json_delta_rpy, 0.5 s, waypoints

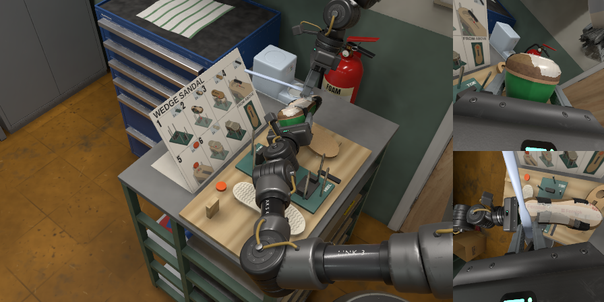R 537 -125 370, 13 39 -91, 37 -87 -32, 17. L 553 -121 253, 24 -94 -23, -85 -32 42, 73. Base. Camera 251 726 1096, 36 -56 -74, -85 -53 0

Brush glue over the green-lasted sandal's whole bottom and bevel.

{"right": {"position": {"x": 4.8, "y": 25.6, "z": -24.4}, "rotation": {"roll": 1.7, "pitch": 1.5, "yaw": 0.8}, "grip": 0.00}, "left": {"position": {"x": 0.2, "y": 0.0, "z": 1.5}, "rotation": {"roll": -0.5, "pitch": -0.1, "yaw": 0.0}, "grip": 0.59}, "base": {"forward": 0.1, "left": 0.0, "turn_left": 0.0}}
